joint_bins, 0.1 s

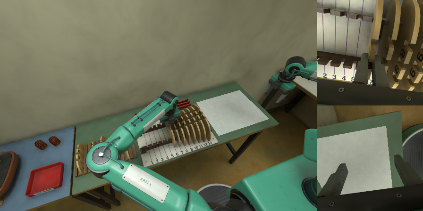R joints 132 71 -124 113 -76 91 -52, 493 -411 980, 0 0 -100, -100 1 0, 82. L joints 104 48 -102 109 99 -86 59, 551 224 922, 0 0 -100, -1 -100 0, 8. Torso joints 530. Base. Camera 106 392 1646, 63 -17 -76, -31 -95 -5

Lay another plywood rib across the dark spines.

128 128 128 128 128 128 128 190 126 128 127 129 126 130 128 15 128 128 128 128
